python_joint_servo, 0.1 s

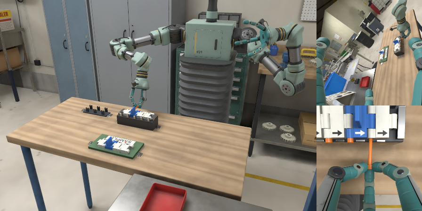R joints 74 57 -85 121 -149 92 -21, 495 -273 962, 36 0 -93, -47 -86 -18, 2, tips 0 -11 146, 10 7 146, -3 2 145. L joints 37 43 26 135 -103 98 -137, 377 220 1321, 49 -86 -12, -83 -42 -37, 142, tips 0 82 147, 71 -41 147, -71 -41 147. Torso joints 441. Base. Camera 1649 290 1571, -84 -33 -43, -36 93 -1
right.servo_j([1.287, 1.000, -1.489, 2.105, -2.606, 1.612, -0.371])
right.gripper.move(0.002)
right.move_thumb(0.000, -0.011, 0.146)
right.move_index(0.010, 0.007, 0.146)
right.move_middle(-0.003, 0.002, 0.145)
left.servo_j([0.654, 0.754, 0.447, 2.363, -1.801, 1.708, -2.391])
left.gripper.move(0.142)
left.move_thumb(0.000, 0.082, 0.147)
left.move_index(0.071, -0.041, 0.147)
left.move_middle(-0.071, -0.041, 0.147)
torso.move(0.441)
base.move(0.000, 0.000, 0.000)

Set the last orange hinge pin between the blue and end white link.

right.servo_j([1.286, 0.993, -1.487, 2.087, -2.608, 1.600, -0.379])
right.gripper.move(0.000)
right.move_thumb(0.000, -0.001, 0.141)
right.move_index(-0.001, -0.004, 0.138)
right.move_middle(0.003, -0.001, 0.141)
